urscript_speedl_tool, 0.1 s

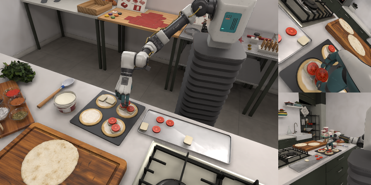R -24 692 749, 1 100 0, -17 0 -99, 36, tips 15 20 125, 23 71 125, 6 71 125, -10 41 60, -21 40 55. Base. Camera 758, 4 64 77, 100 -6 0

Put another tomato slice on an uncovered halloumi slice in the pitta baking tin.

speedl(in_tool([-0.217, -0.045, 0.000, 0.01, 0.05, 0.50]), a=5)
rq_move(199)
set_thumb([0.000, 0.000, 0.000])
set_index([0.000, 0.000, 0.000])
set_middle([0.000, 0.000, 0.000])
set_ring([0.000, 0.000, 0.000])
set_little([0.000, 0.000, 0.000])
set_base([0.000, 0.000, 0.00])
